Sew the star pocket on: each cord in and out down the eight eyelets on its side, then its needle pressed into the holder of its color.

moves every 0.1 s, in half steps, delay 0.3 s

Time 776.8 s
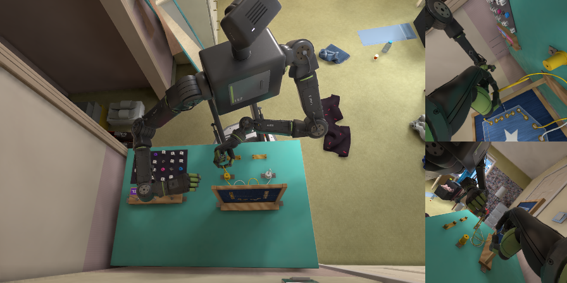C565 R448756321563577513574436520006t517532606i518562608m506543574r490541565l479539559e388737379 L474760336494516401600500493000t517461606i520448608m506455563r490457556l478459551e577749374

hold
hold
hold
L504498498
hold
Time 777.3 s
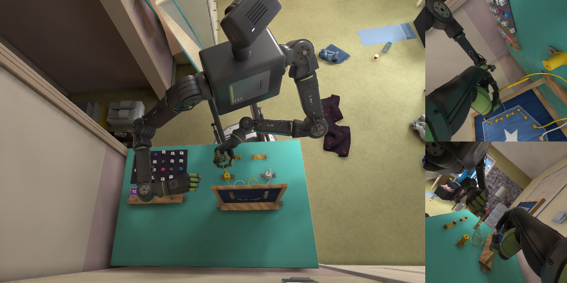C565 R448756321563577513574436520006t517532606i518562608m506543574r490541565l479539559e388737379 L474760336494516401600500493000t517461606i520448608m506455563r490457556l478458551e577749374

hold
hold
hold
hold
hold
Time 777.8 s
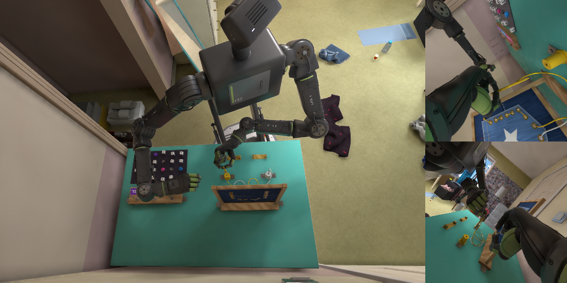C565 R448756321563577513574436520006t517532606i518562608m506543574r490541565l479539559e388737379 L474760335494516401600500493000t517461606i520448608m506455563r490457556l478459551e577749374

hold
hold
hold
hold
hold
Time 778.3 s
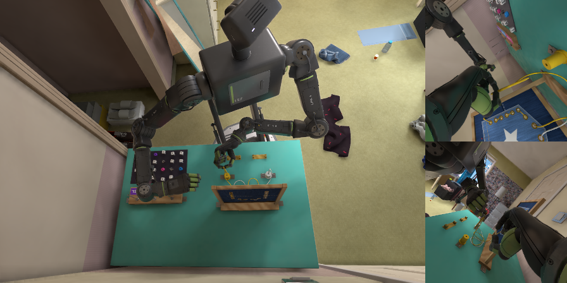C565 R448756321563577513574436520006t517532606i518562608m506543574r490541565l479539559e388737379 L474760335494516401600500493000t517461606i520448608m506455563r490457556l478458551e577749374

hold
hold
L502516504499500504500
L502532504499500509500e502516518
L504542505500500510500
